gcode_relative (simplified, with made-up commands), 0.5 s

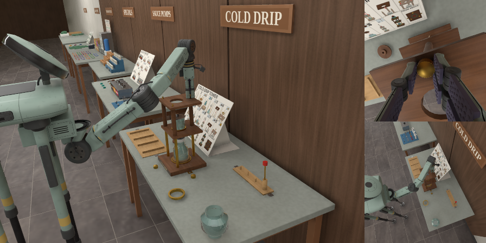R 815 103 393, 4 5 -100, -34 -94 -6, 24. Base. Camera 212 -1287 854, 34 86 -38, 92 -39 -7

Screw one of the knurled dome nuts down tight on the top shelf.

G91 G1 X-0.6 Y0.2 Z-0.3 A0.4 B2.9 C-40.3 S15.5
